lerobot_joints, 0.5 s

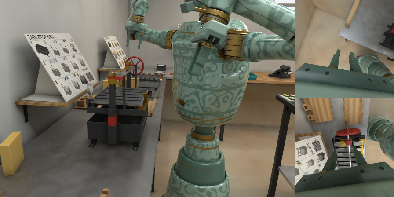R joints 105 68 -53 139 -124 150 128, 294 -279 410, 16 -2 -99, -91 39 -16, 50. L joints 100 89 -65 120 133 -119 -129, 400 431 391, 37 0 -93, -32 -94 -13, 28. Torso joints 344. Base. Camera 769 944 484, -41 -87 -27, -91 41 3
{"right_j1.pos": 104.7, "right_j2.pos": 68.3, "right_j3.pos": -53.4, "right_j4.pos": 139.1, "right_j5.pos": -124.2, "right_j6.pos": 150.2, "right_j7.pos": 127.5, "right_grip.pos": 45, "left_j1.pos": 100.4, "left_j2.pos": 88.9, "left_j3.pos": -65.0, "left_j4.pos": 119.8, "left_j5.pos": 133.2, "left_j6.pos": -118.5, "left_j7.pos": -129.4, "left_grip.pos": 25, "t1.pos": 343.6, "forward.pos": 0.0, "left.pos": 0.0, "turn_left.pos": 0.0}

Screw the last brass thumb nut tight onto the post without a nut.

{"right_j1.pos": 112.6, "right_j2.pos": 68.2, "right_j3.pos": -54.1, "right_j4.pos": 141.4, "right_j5.pos": -121.5, "right_j6.pos": 150.5, "right_j7.pos": 130.1, "right_grip.pos": 64, "left_j1.pos": 100.3, "left_j2.pos": 89.0, "left_j3.pos": -65.1, "left_j4.pos": 119.9, "left_j5.pos": 133.0, "left_j6.pos": -118.3, "left_j7.pos": -129.5, "left_grip.pos": 25, "t1.pos": 344.5, "forward.pos": 0.2, "left.pos": 0.1, "turn_left.pos": 0.0}
